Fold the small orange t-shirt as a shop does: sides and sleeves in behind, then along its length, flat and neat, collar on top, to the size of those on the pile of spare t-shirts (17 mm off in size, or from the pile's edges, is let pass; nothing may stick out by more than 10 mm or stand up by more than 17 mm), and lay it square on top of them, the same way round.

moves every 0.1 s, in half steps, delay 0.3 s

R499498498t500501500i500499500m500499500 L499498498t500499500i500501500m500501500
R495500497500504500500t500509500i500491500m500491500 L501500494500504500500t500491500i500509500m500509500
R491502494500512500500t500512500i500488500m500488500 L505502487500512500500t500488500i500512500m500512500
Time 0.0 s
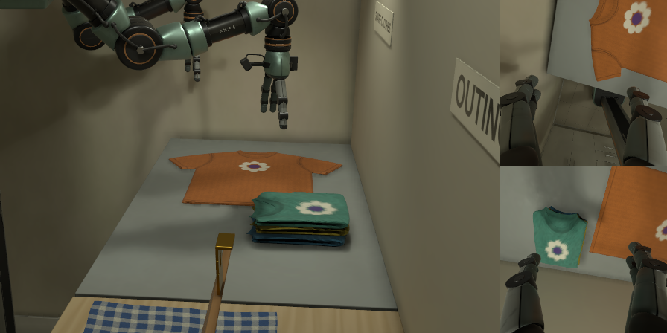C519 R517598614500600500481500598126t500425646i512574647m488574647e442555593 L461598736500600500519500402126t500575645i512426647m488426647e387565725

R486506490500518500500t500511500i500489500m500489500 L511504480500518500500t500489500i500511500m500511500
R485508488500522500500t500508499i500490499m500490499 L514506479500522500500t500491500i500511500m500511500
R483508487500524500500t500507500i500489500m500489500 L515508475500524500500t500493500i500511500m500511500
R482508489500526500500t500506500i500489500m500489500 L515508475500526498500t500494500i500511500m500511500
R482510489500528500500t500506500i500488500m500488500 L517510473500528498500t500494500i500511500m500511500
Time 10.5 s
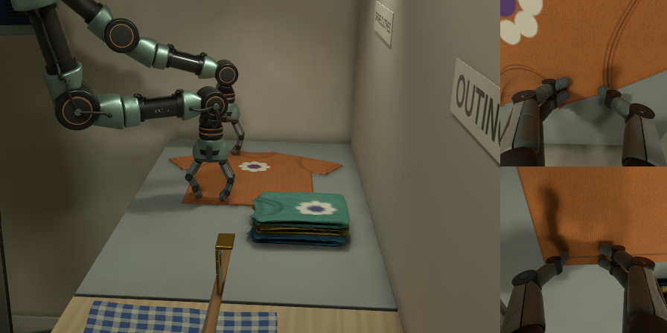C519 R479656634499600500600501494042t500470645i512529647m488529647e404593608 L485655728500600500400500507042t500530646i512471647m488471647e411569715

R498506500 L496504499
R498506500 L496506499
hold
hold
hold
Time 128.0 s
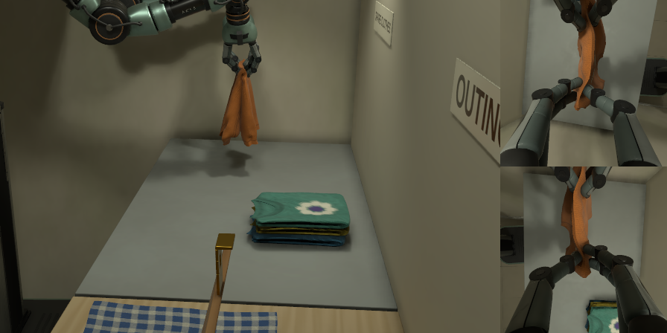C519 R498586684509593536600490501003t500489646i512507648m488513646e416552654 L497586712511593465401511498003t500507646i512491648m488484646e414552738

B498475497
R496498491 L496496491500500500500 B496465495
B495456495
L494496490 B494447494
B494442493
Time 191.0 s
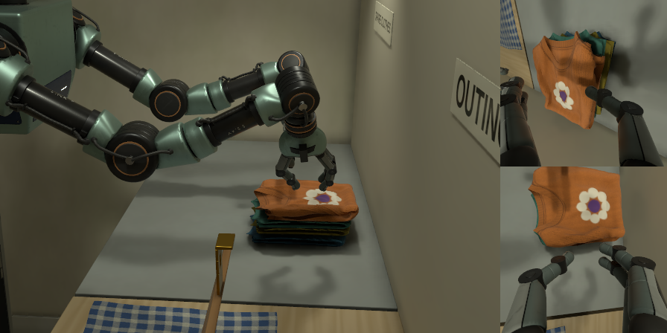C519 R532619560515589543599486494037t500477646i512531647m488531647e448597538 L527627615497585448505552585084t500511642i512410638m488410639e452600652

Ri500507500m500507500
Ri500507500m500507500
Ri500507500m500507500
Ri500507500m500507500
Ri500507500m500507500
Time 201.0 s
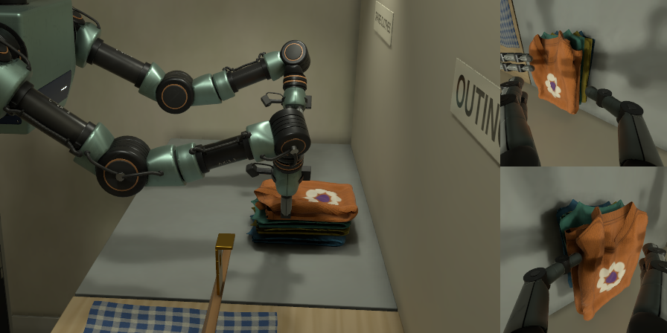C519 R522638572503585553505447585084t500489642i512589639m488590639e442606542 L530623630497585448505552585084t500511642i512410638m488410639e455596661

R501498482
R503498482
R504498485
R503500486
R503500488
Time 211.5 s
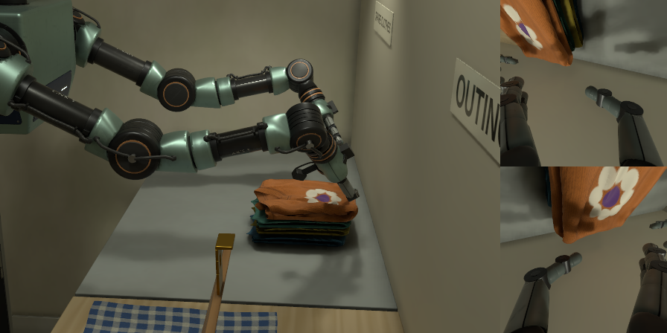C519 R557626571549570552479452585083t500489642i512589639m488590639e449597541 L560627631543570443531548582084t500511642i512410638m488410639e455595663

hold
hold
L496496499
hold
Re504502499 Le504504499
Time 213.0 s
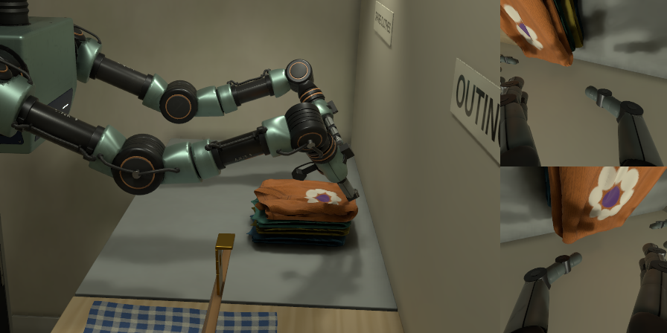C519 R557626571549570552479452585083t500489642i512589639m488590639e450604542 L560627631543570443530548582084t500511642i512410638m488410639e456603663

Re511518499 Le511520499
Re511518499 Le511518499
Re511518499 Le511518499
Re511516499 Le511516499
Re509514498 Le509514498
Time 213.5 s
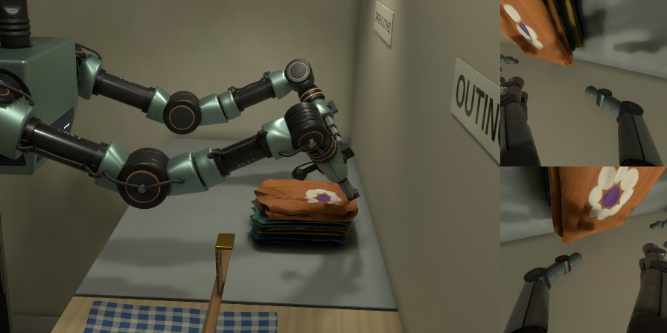C519 R557626571549570552479452585083t500489642i512589639m488590639e452611542 L560627631543570443531548582084t500511642i512410638m488410639e459610663

Re509512498 Le509512498
R496498499e507510498 Le507510498
Re507508498 Le506508500
hold
Re504502499 L496500499e504504499
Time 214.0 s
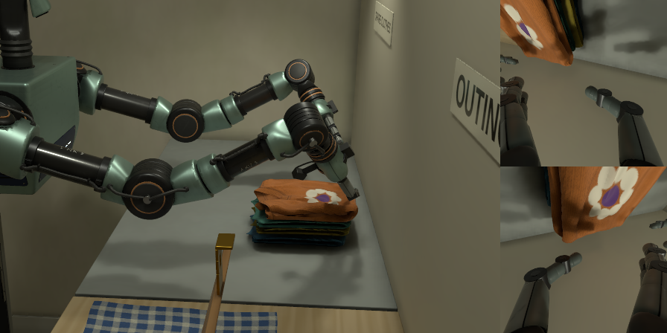C519 R557626571549570552479452585083t500489642i512589639m488590639e454617541 L560627631543570443530548582084t500511642i512410638m488410639e461615663

R496500499
hold
hold
hold
hold
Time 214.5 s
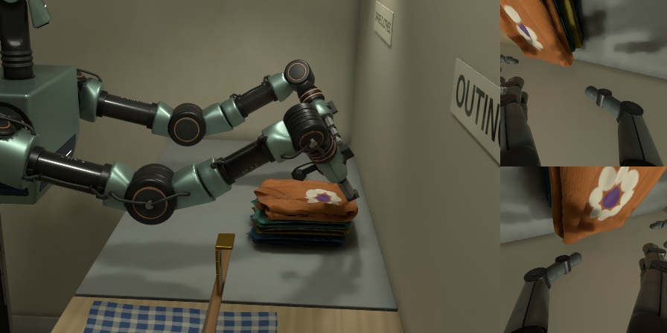C519 R557627571549570552479452585083t500489642i512589639m488590639e455619541 L560627631543570443530548582084t500511642i512410638m488410639e462618663

hold
R504498501
R510500502
R513500505
R515504506
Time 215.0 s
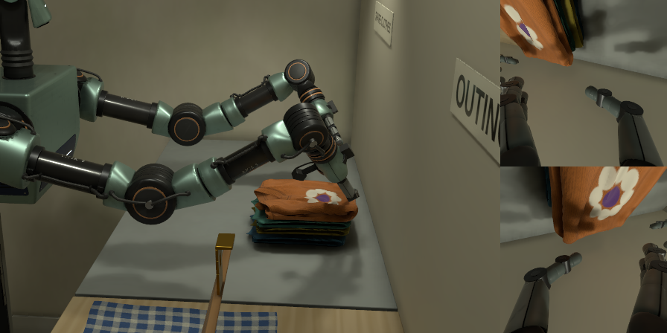C519 R557627571549570552479452585083t500489642i512589639m488590639e455619541 L560627631543570443531548582084t500511642i512410638m488410639e462618663

R515504506
R515506506
R515508506
R513510505
R511514505
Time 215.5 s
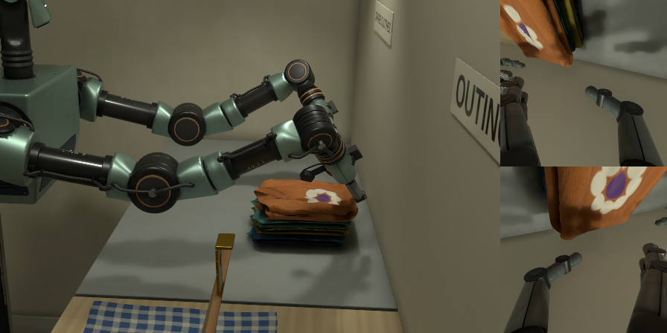C519 R561628573549570552479452585083t500489642i512589639m488590639e457613542 L560627631543570443530548582084t500511642i512410638m488410639e462618663

R509516504
R505520503
R501520502
R497522503
R495520503
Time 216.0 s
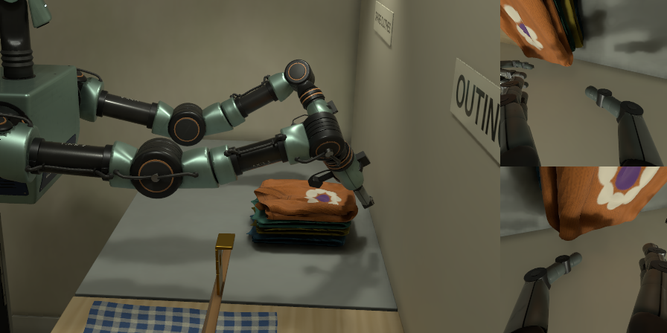C519 R565631574549570552479452585083t500489642i512589639m488590639e458606542 L560627631543570443530548582084t500511642i512410638m488410639e462618663

R496518501
R496516501
R494514500
R492514500
hold
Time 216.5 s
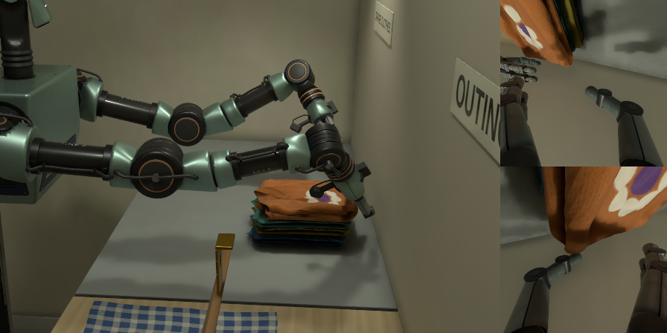C519 R567638575549570552479452585083t500489642i512589639m488590639e458606543 L560627631543570443530548582084t500511642i512410638m488410639e462618663

R492500500
R490498499
R488498499
R488498499
R487500501
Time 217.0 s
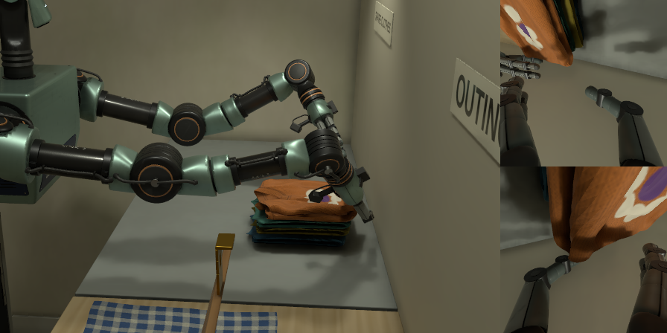C519 R566640575549570552479452585083t500489642i512589639m488590639e458609543 L560627631543570443530548582084t500511642i512410638m488410639e462618663

R487498501
R487498501
R487498501
R489498501
R490498499
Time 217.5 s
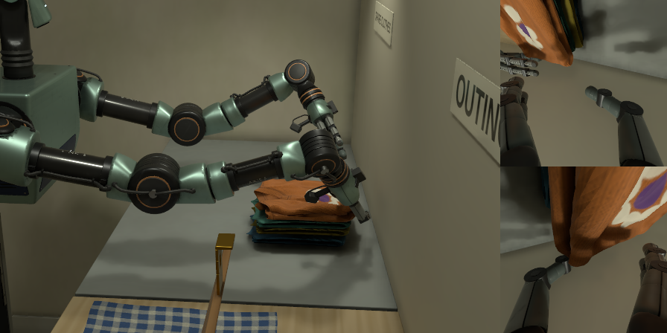C519 R564640575549570552479452585083t500489642i512589639m488590639e457614543 L560627631543570443530548582084t500511642i512410638m488410639e462618663

R490496499
R488498499
R490500499
R492498500
R492498500
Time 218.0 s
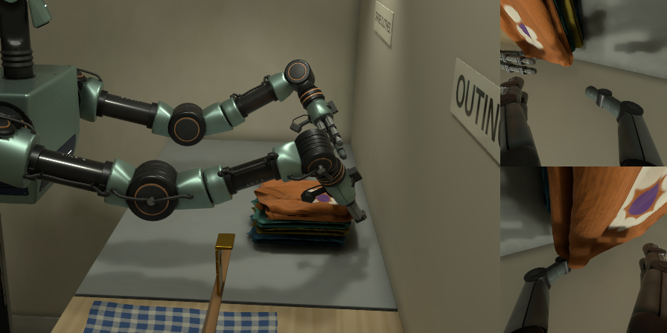C519 R562640575549570552479452585083t500489642i512589639m488590639e456618543 L560627631543570443530548582084t500511642i512410638m488410639e462618663

R494498500
hold
hold
hold
R500496500
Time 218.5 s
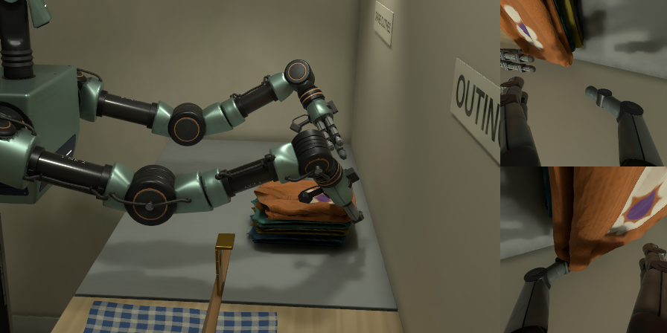C519 R561640575549570552479452585083t500489642i512589639m488590639e455621543 L560627631543570443530548582084t500511642i512410638m488410639e462618663

R504496501
R506496500
R508496500
R508494500
R508492502
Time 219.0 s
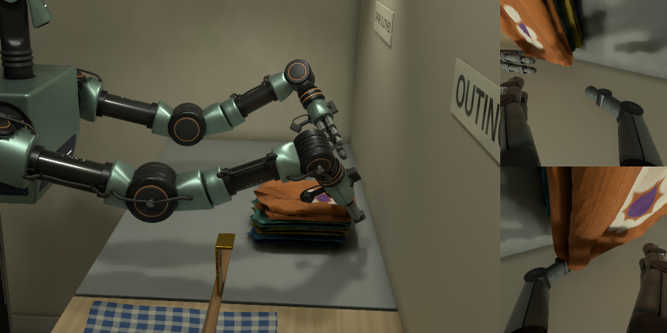C519 R562640576549570552479452585083t500489642i512589639m488590639e455619543 L560627631543570443530548582084t500511642i512410638m488410639e462618663

R506490501
R504486501
R501486502
R500486502
R495488503
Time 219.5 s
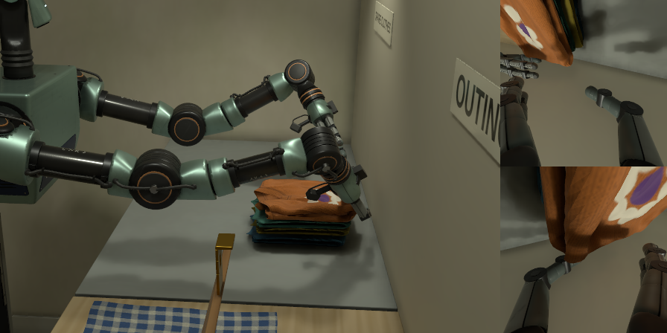C519 R565639576549570552479452585083t500489642i512589639m488590639e457612543 L560627631543570443530548582084t500511642i512410638m488410639e462618663

R493490502
R491492502
R491498502
R492500500
R490500499
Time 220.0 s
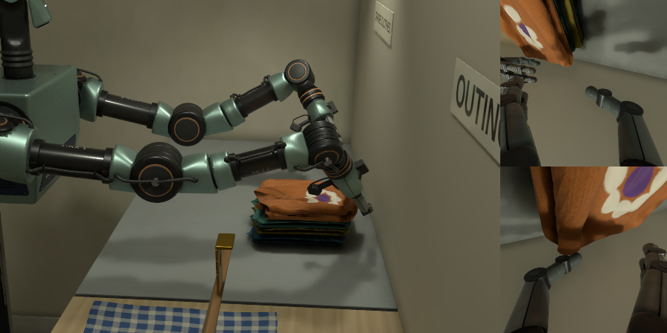C519 R566636577549570552479452585083t500489642i512589639m488590639e458609543 L560627631543570443530548582084t500511642i512410638m488410639e462618663

R488500499
R490500499
R490500499
R489502501
R487502501
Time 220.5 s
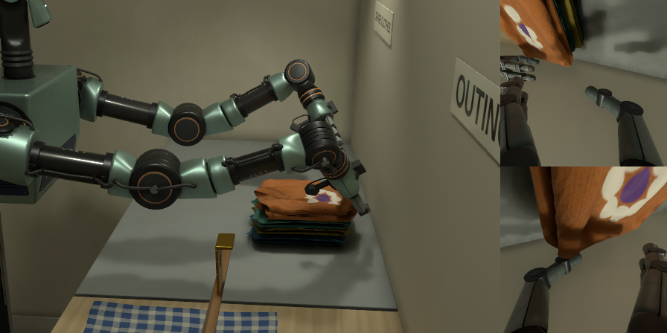C519 R564637577549570552479452585083t500489642i512589639m488590639e457612544 L560627631543570443530548582084t500511642i512410638m488410639e462618663

R490500499
R490500499
R490500499
R489500501
R489502501
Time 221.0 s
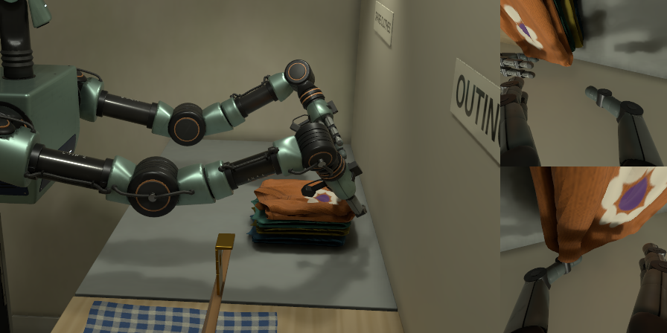C519 R562638577549570552479452585083t500489642i512589639m488590639e456616544 L560627631543570443530548582084t500511642i512410638m488410639e462618663

R492500500
R492500498
R492500498
R492500500
hold
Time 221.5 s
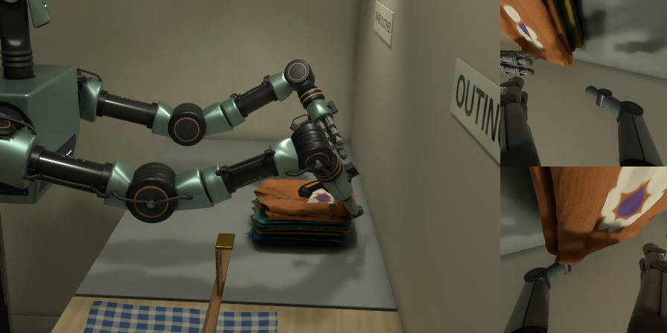C519 R561638577549570552479452585083t500489642i512589639m488590639e455620544 L560627631543570443530548582084t500511642i512410638m488410639e462618663

hold
hold
R505494497
R509492496
R512490495
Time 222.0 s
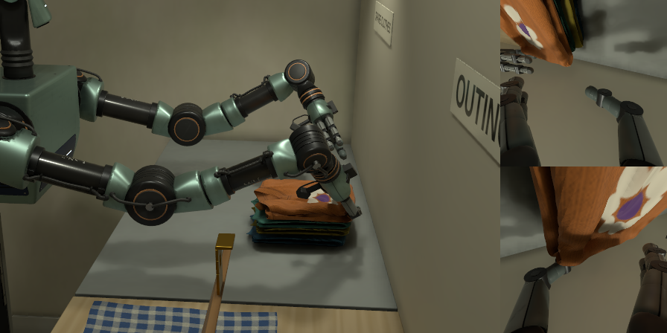C519 R560639577549570552479452585083t500489642i512589639m488590639e455621544 L560627631543570443530548582084t500511642i512410638m488410639e462618663

R511488497
R507486496
R501482494
R498476493
R496474493
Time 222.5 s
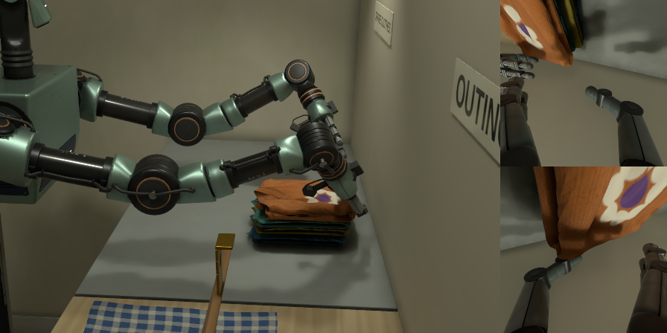C519 R563637576549570552479452585083t500489642i512589639m488590639e456615544 L560627631543570443530548582084t500511642i512410638m488410639e462618663

R494474492
R494474492
R489478493
R487480495
R483484494
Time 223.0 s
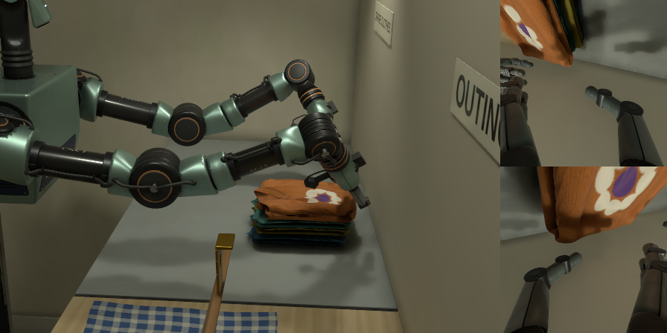C519 R563631575549570552479452585083t500489642i512589639m488590639e457611543 L560627631543570443530548582084t500511642i512410638m488410639e462618663

R481484493
R477488494
R476488496
R478490496
R480492497
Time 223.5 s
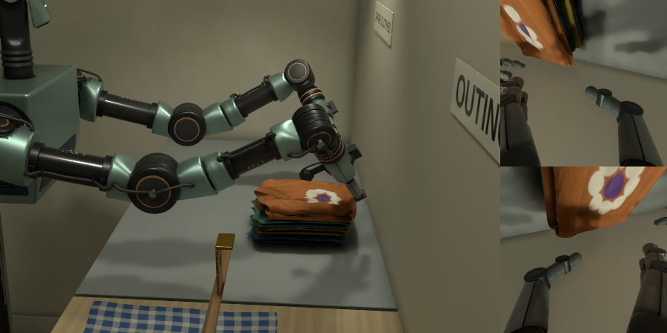C519 R560627573550570552479452585083t500489642i512589639m488590639e457614542 L560627631543570443530548582084t500511642i512410638m488410639e462618663

hold
hold
hold
hold
hold
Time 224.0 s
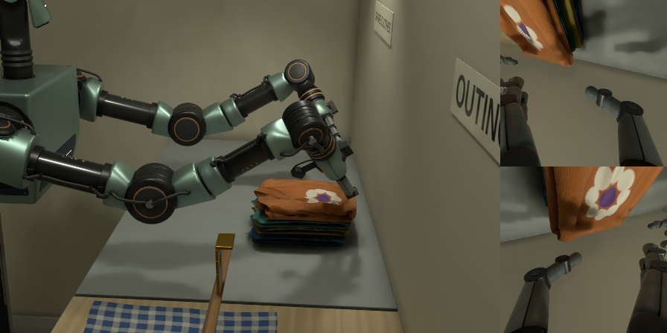C519 R556626572549570552479452585083t500489642i512589639m488590639e455619542 L560627631543570443530548582084t500511642i512410638m488410639e462618663

R496498499
Re499492498 Le498492500
Re498488500 L498500500e498490500
Re496486499 Le496486499
Re496486499 Le496486499
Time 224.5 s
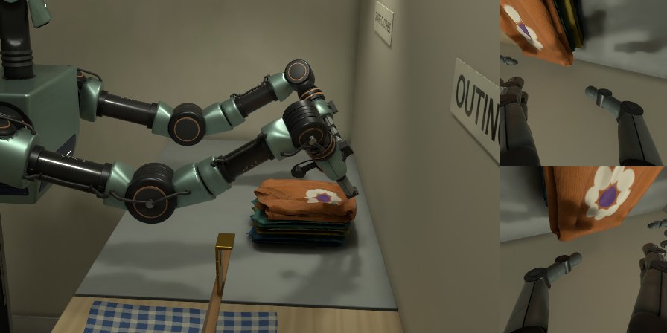C519 R556626572549570552479452585083t500489642i512589639m488590639e455619542 L560627631543570443530548582084t500511642i512410638m488410639e462618663

R498500500e494482499 Le496482499
Re494480499 Le494482500
Re494478499 Le494478500
Re494476499 Le494476500
Re494476499 Le494476499
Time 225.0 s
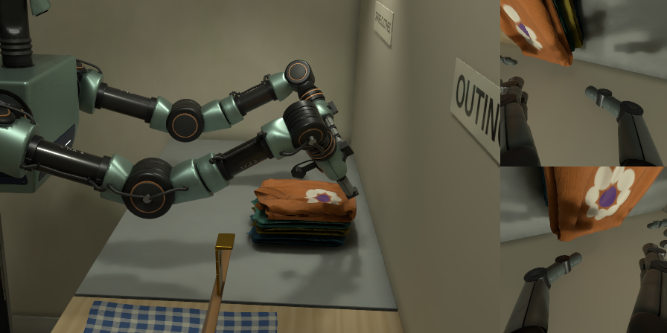C519 R557626572549570552479452585083t500489642i512589639m488590639e454616542 L560627631543570443530548582084t500511642i512410638m488410639e460615663

Re494476499 Le494476499
Re494476499 Le494476499
Re494474499 Le494474499
Re494472499 Le494474499
Re494472499 Le494472499
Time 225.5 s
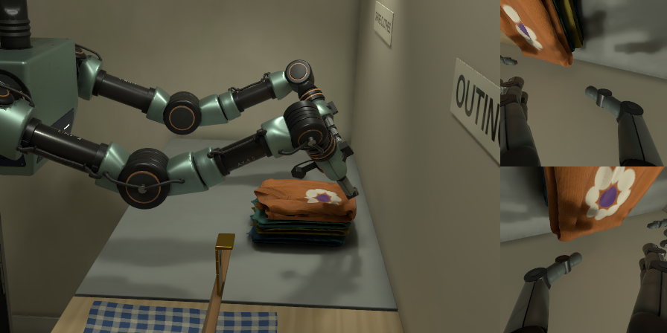C519 R557626572549570552479452585083t500489642i512589639m488590639e452612542 L560627631543570443531548582084t500511642i512410638m488410639e459610663

Re494470499 Le496470499
Re496468499 Le496470499
Re496468499 Le496468499
Re496468499 Le496468499
Re496466499 L496496499e496466499
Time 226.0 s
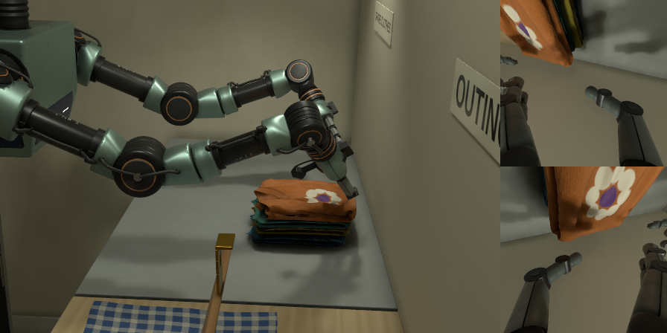C519 R557626572549570552479452585083t500489642i512589639m488590639e450606542 L560627631543570443530548582084t500511642i512410638m488410639e457604663

R496496501e496464499 Le496464499
Re498464500 Le498462500
Re500468498 Le500468498
Re500476498 Le500476498
hold
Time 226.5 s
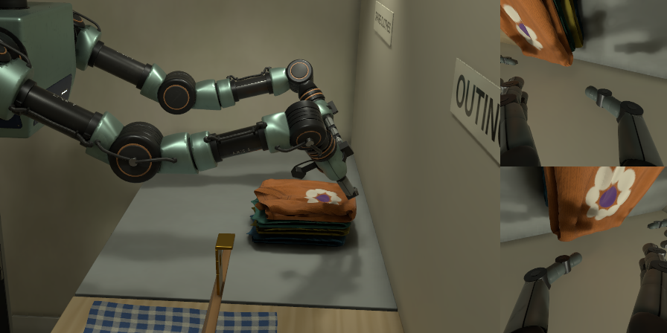C519 R557626572549570552479452585083t500489642i512589639m488590639e449598542 L560627631543570443530548582084t500511642i512410638m488410639e455597663

Re502486499 Le502486499
hold
hold
L496496501
hold
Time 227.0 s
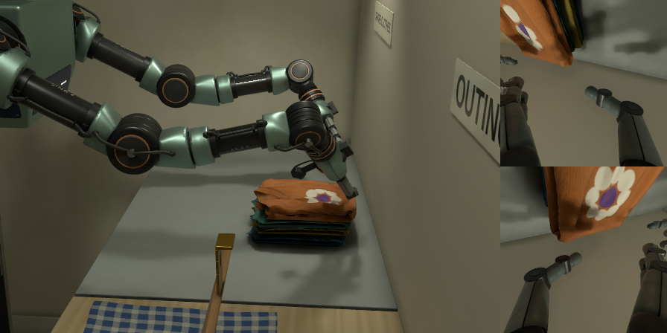C519 R557626572549570552479452585083t500489642i512589639m488590639e448594542 L560627631543570443530548582084t500511642i512410638m488410639e455592662

hold
R492494498501504502500t500488503i500481508m500481508 L492496500500496502500t500512503i500519508m500519508
R488494497502508507500t500482504i500473508m500473508 L486494498499490506500t500518504i500528508m500527508
R484494498504512509500 L482494497498488510500m500525506
R482494497504514509500i500484502m500484502 L482492497497486512500i500517502m500516502
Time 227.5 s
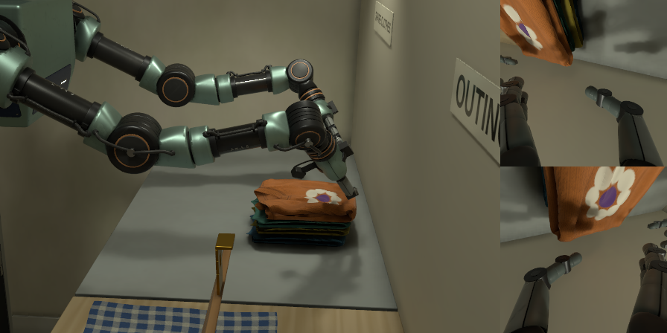C519 R556626572549570552480452585083t500489642i512589639m488589639e448594542 L560627631543570443530548582084t500511642i512410639m488411639e455592663

R482494497503514511500t500480500i500488500m500487500 L482492499497486512500t500520500i500513500m500512500
R482494497505514514500i500488500m500488500 L480494497499484512500i500513500m500512500
R482494497505516514500t500488499i500488500m500488500 L478494496499484512500t500512500i500512500m500512500
R480496497505518514500t500499499i500488500m500488500 L478494496497484514500t500501500i500513500m500512500
R480494497505518514500t500504500i500488500m500488500 L478494496496482515500t500496500i500513500m500512500
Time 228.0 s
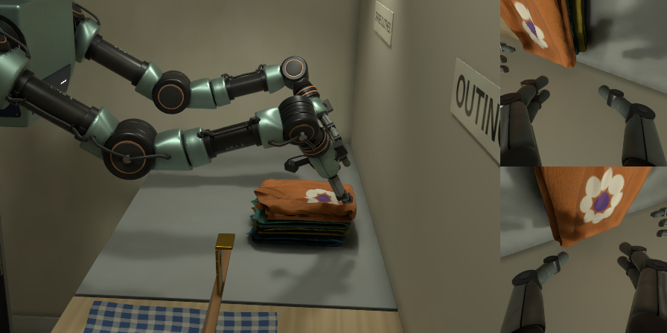C519 R553625572549573548494448585076t500464646i512558647m488558647e446597543 L556626631543573447516552584076t500536646i512443646m488442647e452597662

R480494499505518514500t500505500i500488500m500488500 L479494495496480515500t500495500i500512500m500512500
R480494499504520516500i500488500m500488500 L477492492496480515500t500496500i500512500m500512500
R478496498506520516500t500511500i500488500m500488500 L475494494497480518500t500490500i500512500m500512500
R478496498506520516500t500504500i500497500m500497500 L477494494497480518500t500496500i500502500m500503500
R478496498506522518500t500505500i500498500m500498500 L477494492496478517500t500495499i500502500m500503500
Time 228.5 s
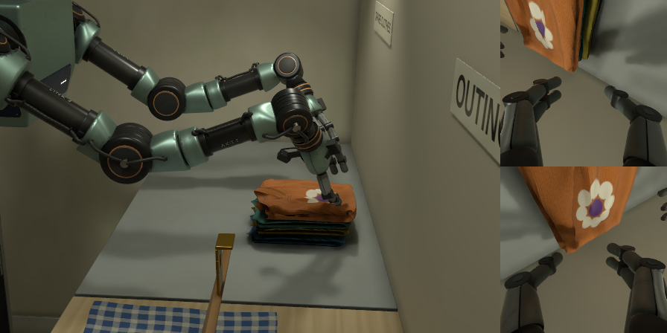C519 R549624571547576544512445582065t500460645i512542647m488542647e444600544 L551625630542576451497555583064t500540646i512460646m488458647e450600660

R480494499506522518500t500503500i500497500m500497500 L478494490496478517500t500497500i500503500m500503500
R480496499506522518500t500505500i500495500m500495500 L476496490497478518500t500495500i500505500m500505500
R477496500506522518500t500504500i500495500m500495500 L478496490497478518500m500505500
R477496500506524518500i500498500m500498500 L478496488496476517500t500496499
R479498501506524518500t500506499i500496499m500496499 L478496488495476519500t500499500
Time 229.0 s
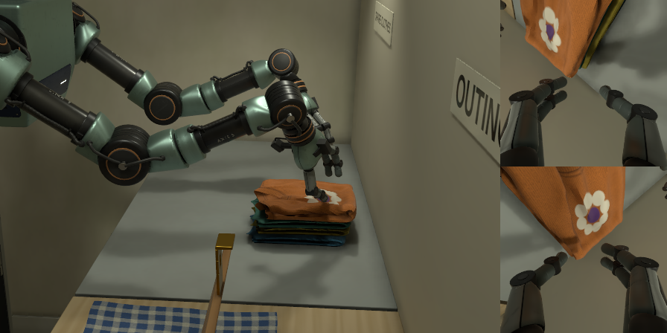C519 R544624571543581540536444575049t500467645i512534647m488533647e443601546 L546624628538581456472556578048t500533645i512468646m488467647e448603657

R479498501506524518500t500501500i500498500m500498500 L476498488497476520500
R479498501505522520500t500499500 L479496484497478520500
R479498503507524520500 L479498484495478519500
R481498503508524518500 L481498485495476519500
R483500504506522518500 L481498485497476518500
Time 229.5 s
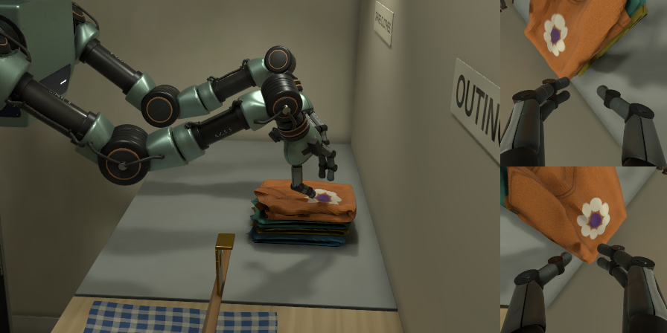C519 R538624571537586535562449560037t500473645i512528646m488528646e442602548 L540624625532586461445550567040t500529645i512472646m488472647e447604653

R483500504506522518500 L480498482497476518500
R483498504506522518500 L482498483496478517500
R483498504506522518500 L482500483496478517500
R484500504506522516500 L484500483496478517500
R484500504506522516500 L484500481497480518500
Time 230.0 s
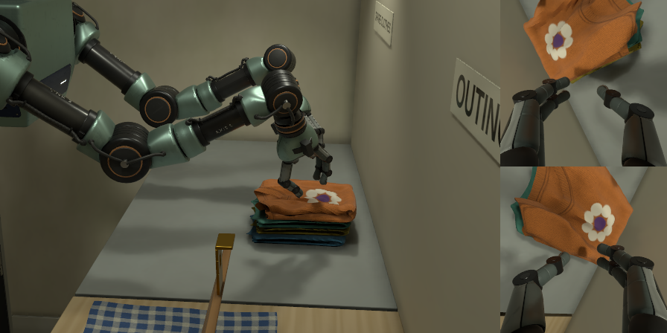C519 R534624571529590533581459542039t500471645i512528647m488528647e442601550 L535625621525590464424541551040t500529646i512472646m488472647e447603649

R484500504506520516500 L484500481497480518500
R484500504504520516500 L484500481496480517500
R484502504504520516500 L486500482496480515500
R486500507504518516500 L488500482497482514500
R488500505505516514500 L488502482497482514500
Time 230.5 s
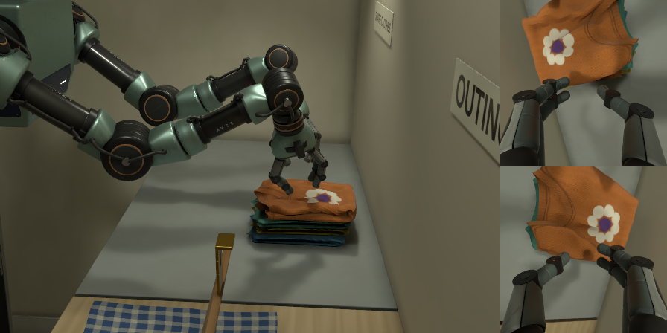C519 R530625572522592533592469525039t500471645i512528647m488528647e443600550 L532625617518592465412530535040t500529646i512472646m488472647e448601645

R488502505505516512500 L490500483497484514500
R488502505505516512500 L489500485499484512500
R488502505503514511500 L489500485499486512500
R491500504503514511500 L489502485497486512500
R491500504503512511500 L491500487498488510500
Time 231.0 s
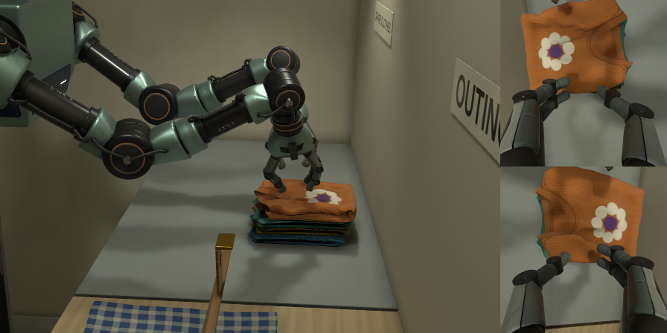C519 R527626574515593534598481508039t500471645i512528647m488528647e443600551 L529626612511593464404519519040t500529646i512472646m488472647e448600642

R493500504502510509500 L492502490498490508500
R495500503501506504500 L496500493499494504500
L497498497
hold
hold
